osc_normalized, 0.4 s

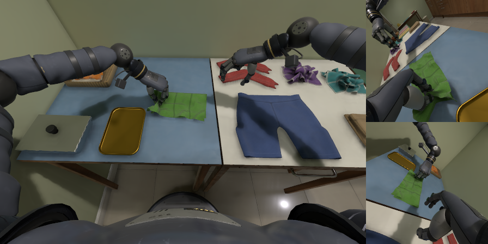R 560 -191 123, 4 13 -99, 26 96 14, 60, tips 15 9 124, 24 84 125, 6 84 125, -10 40 66, -22 39 59. L 539 97 25, 0 0 -100, 7 100 0, 0, tips 17 -36 125, 25 -49 125, 7 -47 126, -10 -43 56, -22 -42 51. Base. Head 0 57. Camera 120 0 511, 54 0 -84, 0 -100 0

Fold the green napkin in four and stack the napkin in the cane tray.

[-0.004, 0.000, -0.002, 0.000, 0.000, 0.000, -0.26, 0.000, 0.000, 0.000, 0.000, 0.000, 0.000, 0.000, 0.000, 0.000, 0.000, 0.000, 0.000, 0.000, 0.000, 0.000, 0.000, -0.057, 0.227, -0.007, -0.001, 0.007, 0.99, 0.000, 0.000, 0.000, 0.000, 0.000, 0.000, 0.000, 0.000, 0.000, 0.000, 0.000, 0.000, 0.000, 0.000, 0.000, 0.000, 0.000, 0.000, 0.000, 0.000]
